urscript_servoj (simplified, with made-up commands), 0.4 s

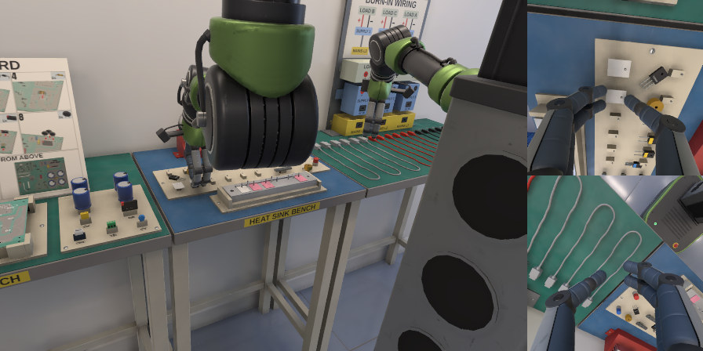R joints 11 -13 116 -22 -70 -145, 420 -328 113, 0 0 -100, -71 71 0, 24, tips 0 -21 145, 12 20 146, -12 20 146. L joints -12 -8 97 -10 -50 -164, 473 152 25, 0 0 -100, 100 0 0, 24, tips 0 21 145, 12 -20 147, -12 -20 146. Torso joints 732. Base. Camera -227 386 392, 77 -46 -43, -48 -87 7
right: servoj([0.1968, -0.2238, 2.0279, -0.3885, -1.2237, -2.5301])
right: rq_move(207)
right: set_thumb([0.000, -0.021, 0.145])
right: set_index([0.012, 0.020, 0.146])
right: set_middle([-0.012, 0.020, 0.146])
left: servoj([-0.2102, -0.1340, 1.6902, -0.1754, -0.8793, -2.8642])
left: rq_move(206)
left: set_thumb([0.000, 0.021, 0.145])
left: set_index([0.012, -0.020, 0.147])
left: set_middle([-0.012, -0.020, 0.146])
set_torso([0.732])
set_base([0.000, 0.000, 0.0000])

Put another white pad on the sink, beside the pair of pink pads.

left: rq_move(236)
left: set_thumb([0.000, 0.013, 0.145])
left: set_index([0.012, -0.012, 0.147])
left: set_middle([-0.012, -0.012, 0.146])
set_base([0.000, 0.000, 0.0001])
